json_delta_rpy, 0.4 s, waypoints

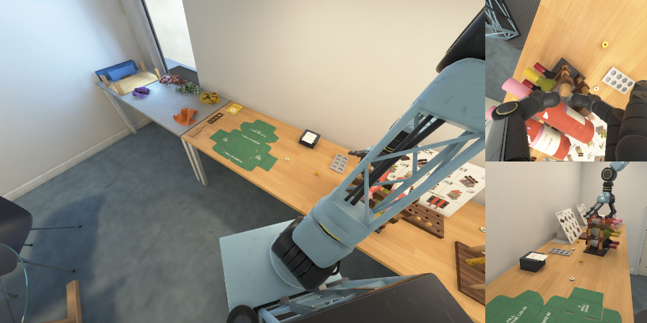R 310 -482 275, 1 -2 -100, 93 -38 2, 18, tips 0 -22 158, 30 121 160, 0 19 160, -30 125 157. Base. Camera 14 185 922, 61 -14 -78, -23 -97 0

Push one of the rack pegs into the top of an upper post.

{"arm": {"position": {"x": 0.0, "y": -0.1, "z": -2.4}, "rotation": {"roll": 0.0, "pitch": 0.0, "yaw": -0.1}, "grip": 0.04, "thumb": {"thumb_x": 0.0, "thumb_y": 5.3, "thumb_z": 0.3}, "index": {"index_x": 0.0, "index_y": 3.5, "index_z": -3.3}, "middle": {"middle_x": 0.0, "middle_y": -8.0, "middle_z": 0.0}, "ring": {"ring_x": 0.0, "ring_y": -0.8, "ring_z": 0.4}}, "base": {"forward": 0.1, "left": 0.0, "turn_left": 0.0}}
